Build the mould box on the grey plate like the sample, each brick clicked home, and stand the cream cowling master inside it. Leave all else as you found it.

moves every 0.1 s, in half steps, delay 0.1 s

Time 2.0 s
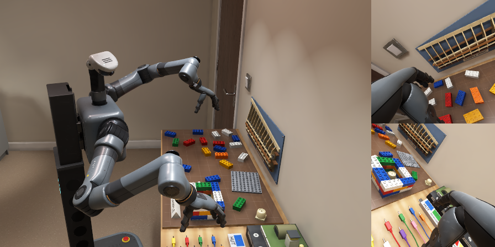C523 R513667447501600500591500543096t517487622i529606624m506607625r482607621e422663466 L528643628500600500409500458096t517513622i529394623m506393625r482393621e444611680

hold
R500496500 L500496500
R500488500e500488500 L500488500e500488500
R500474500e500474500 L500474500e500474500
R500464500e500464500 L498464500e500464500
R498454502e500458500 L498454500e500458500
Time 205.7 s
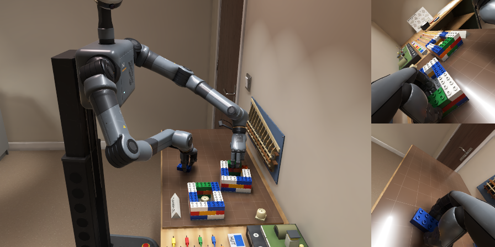C523 R503696578500600500535500594029t516524624i526569625m506569625r487540566e448626483 L557687569499600500508500600028t517476623i526431624m506431624r487459558e497603641

R498506498m500499498r500500497
Rt501508499i500496500m500496499 L499502496t501495500i500502500m500502500r500499500
Rr500500497 L500504498t500498500i500501500m500501500
R498502502r500500497 L500504500t500499500i500499500m500499500r500501500
Ri500497499 L500500502t500501500i500498500m500498500r500501500
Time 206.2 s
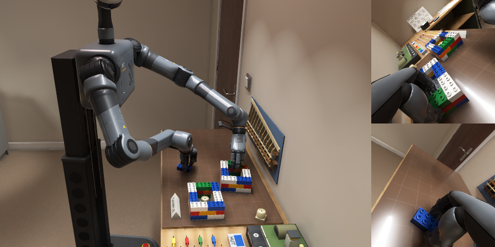C523 R503696577500600500535500594028t517524624i526569625m506569625r487540563e447626483 L557687568499600500508500600029t516477624i525432624m506432625r487458558e497604640

Rr500500497 L500496502t500501500i500497500m500497500
L500484500t500502500i500497500m500497500
L500470500t500505500i500495500m500494500r500500501
Rr500501499 L500466500r500501505
L500472498i500497500r500501506
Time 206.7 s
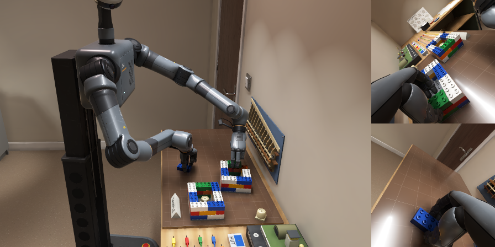C523 R503697578500600500535500594028t516524624i526569624m506569625r487540559e447626483 L557684568499600500508500600035t516479624i526427624m506427625r487459558e497602642

L500482486r500501506
L500492472i500499500r500500504
L499500465
L499504467t501500500
L501512480
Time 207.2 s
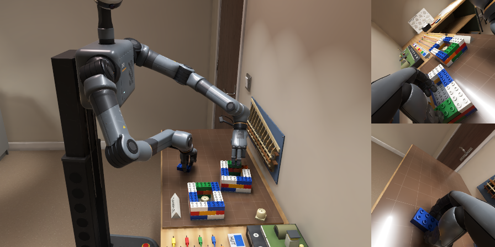C523 R503697578500600500535500594028t516524624i526569624m506569625r487541559e447626483 L557680563499600500508500600042t516483624i526424624m506424625r487460566e498601638

L499522492r500500501
L500528498
L500530502
L499538504t499499500
L501544506t499499500
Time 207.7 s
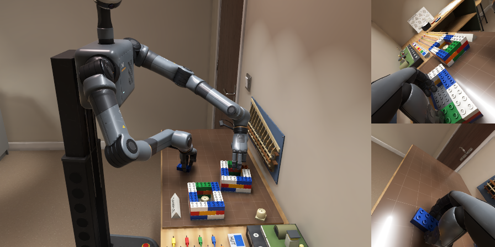C523 R502696578500600500535500594028t516524624i526569624m506569625r487541559e447626483 L557683560500600500508500600043t517483623i526424624m506424625r487460567e498603634

L499542506
hold
L501542506t499498501
Lt499497501
hold
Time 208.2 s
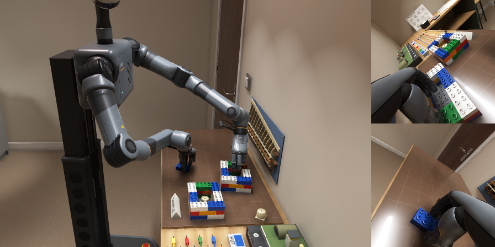C523 R502696578501600500535500594028t516524624i526569624m506569625r487541559e447626483 L557684560500600503508497600044t517484623i526424624m506424625r487460567e498602632

L501534508
L501502508t498496501e502498529
R509502497500502502500 L500468514e510484552
R509488497498510500500 L500446536t500499501e508478574
R509470497498518500500 L497446568t501501500e500478587
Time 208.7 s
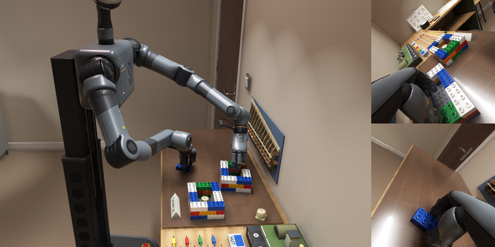C523 R502697578500600500535500594028t517525624i526569624m506568625r487541559e447627483 L557682561499600502508498600040t516481624i526424624m506424625r487460567e499601637

R523450498500530498500 L493460594t501502500e492482592
R548438489500540498500 L493472606e484484591
R578442480500548500500 L497484609500494502500e476486587
R597450475500550500500 L501492609500488502500e471488582
R604462472500552500500 L501498609500480502500e463484583
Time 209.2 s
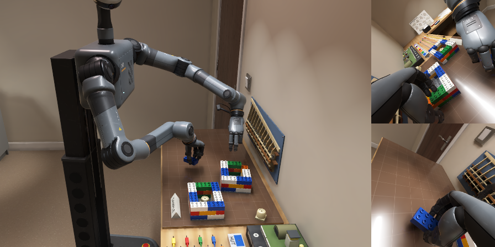C523 R513684575500600500562500578028t517524624i526569624m506569625r487541559e444629485 L555671586500600500506500600041t516482624i526424624m506424625r487460567e495595662

R606468470498552500500 L499498609500472500500e459480581
R606474470498552500500 L496500603500468500500
R606480470498552498500 L498504591500470500500
R608490471498550498500 L500506567500476500500
R610496471500550498500 L502506541500484500500
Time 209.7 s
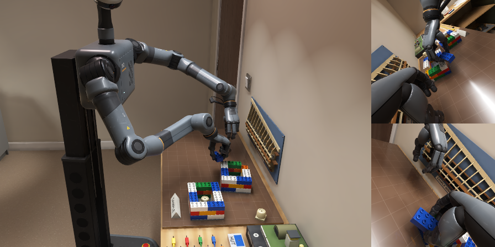C523 R542675568499600500592501540028t517524624i526569624m506569625r487541559e454631497 L555671614500600500481500598042t516482624i526424624m506424625r487460567e483591682

R604504472500550498500 L501504518
R589510476498546498500e552480555
R566512482498534498500
R540510488498522498500
R519508495498512498500 L498500500
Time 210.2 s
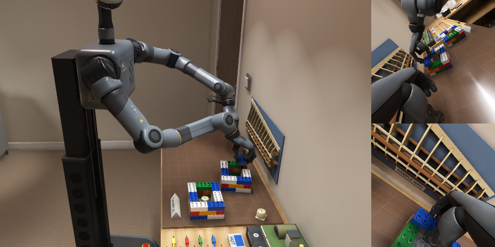C523 R567677561499600501600501499028t517525624i526569624m506569625r487541559e467628512 L555672620500600500474500597042t516482624i526424624m506424625r487460567e481590685

L498500500500498500500
Rt499507498m500497499r500501499
hold
hold
R504508501500496500500
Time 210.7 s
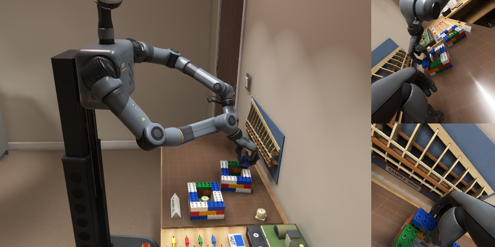C523 R570678561500600500600500493028t516525623i526569624m506569625r487542558e468627514 L555672620500600500474500596042t516482624i526424624m506424625r487460567e480590685

R508518503500494500500
R506524503500496500500
R502524500
R498518498 L500500500
R496512497
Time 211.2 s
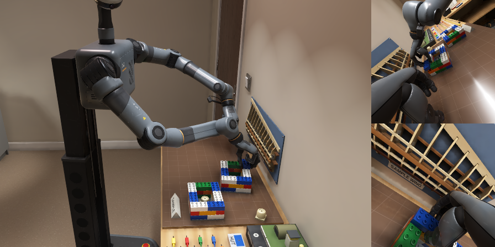C523 R571683561500600500600500496028t516525623i526569624m506569625r487542558e469627515 L555672620500600500474500596042t516482624i526424624m506424625r487460567e480590685

R494508497
R494506497t502507499
R496504497
R498504498t501505499m500497499
R500504498t499502500i500499500m500499500
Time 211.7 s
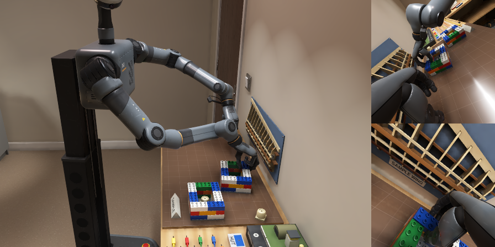C523 R570684560500600500600500496028t517525623i526569624m506569625r487542558e468628515 L555672620500600500474500596042t516482624i526424624m506424625r487460567e480590685

Rt499499500i500501500m500501500
R500502500t499499500m500502500
R500498500t499498500i500502500m500502500
R500484500t500498500i500503500m500503500
R500474500t500495500i501505500m500506500r500499501
R500470500m500505500r500499505
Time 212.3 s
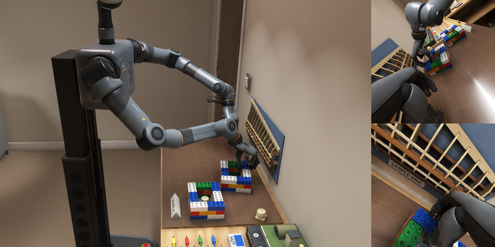C523 R570682560500600500600500496035t516521624i526573625m506573625r487542558e468627514 L555672620500600500474500596042t516482624i526424624m506424625r487460567e481590685

R498472500500496500500r500498506
R487482504500486500500t501498500r500499506
R474492508500474500500r500499504
R470500511500470500500r500500503
R472504510500472500500
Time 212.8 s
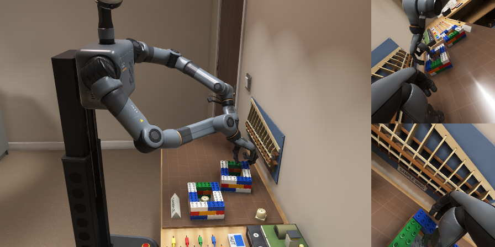C523 R566678562501600500599499512042t517518624i526576625m506576625r487540566e466628509 L555672620500600500474500596042t516482624i526424624m506424625r487460567e481590685

R481512505500482502500
R491520503500492502500
R496528501
R494536501
R490546500502500502500
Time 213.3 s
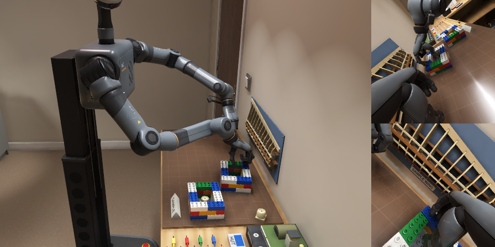C523 R563681563502600500598498521040t517518624i526575624m506574623r487540566e464629508 L554672620500600500474500596042t516482624i526424624m506424625r487460567e481590685

R490550498m500503502
R490546500 L506504501
R492546501i500500501m500505503
Ri500500501m500505503
Rm500506504
